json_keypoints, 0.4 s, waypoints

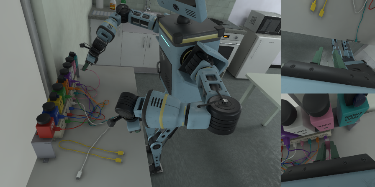R 586 -171 160, 50 0 -87, -6 -100 -3, 15. L 317 392 199, -32 -28 -91, 4 -96 29, 34. Base. Camera 465 895 798, -21 -76 -62, -98 17 13
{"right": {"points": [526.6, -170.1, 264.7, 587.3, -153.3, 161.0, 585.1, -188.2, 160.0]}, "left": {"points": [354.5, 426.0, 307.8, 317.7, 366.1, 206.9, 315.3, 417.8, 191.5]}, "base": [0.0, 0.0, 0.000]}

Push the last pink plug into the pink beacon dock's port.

{"right": {"points": [535.5, -170.2, 264.4, 595.9, -160.9, 160.6, 594.6, -180.9, 160.0]}, "left": {"points": [354.2, 426.1, 307.8, 317.4, 366.1, 206.9, 315.1, 417.8, 191.5]}, "base": [-0.1, 0.0, 0.000]}
